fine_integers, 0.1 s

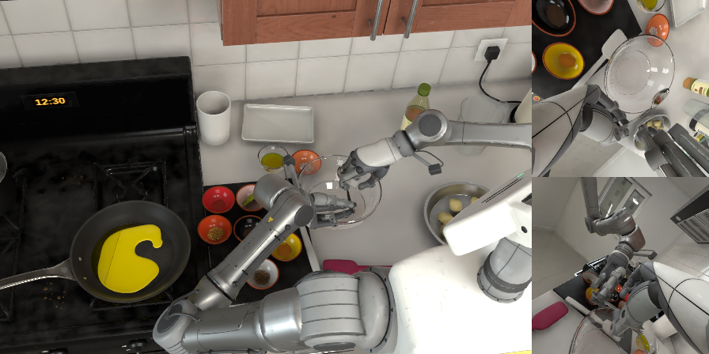R 531 62 202, 0 33 -94, -13 94 33, 14, tips 16 30 122, 17 72 124, 7 47 80, -11 44 71. L 496 76 175, 1 -99 -14, -18 -14 97, 0, tips 17 -43 134, 26 -57 135, 6 -57 134, -11 -47 60. Camera -351 432 1433, 60 -11 -79, -14 -99 3
53119,6219,20171,-2037,30731,5214,1350,1627,2969,12192,1749,7226,12415,705,4653,8013,-1109,4373,7087,49608,7641,17451,17034,-1456,1396,0,1735,-4329,13407,2557,-5724,13527,632,-5665,13396,-1075,-4694,6029

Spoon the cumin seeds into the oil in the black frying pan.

53167,5534,22145,-2042,30748,5219,1343,1623,3012,12173,1756,7260,12350,702,4696,7959,-1107,4373,7097,49606,7629,17453,17038,-1458,1402,0,1635,-5411,13021,2385,-5061,13250,607,-5297,13215,-1073,-4625,6062
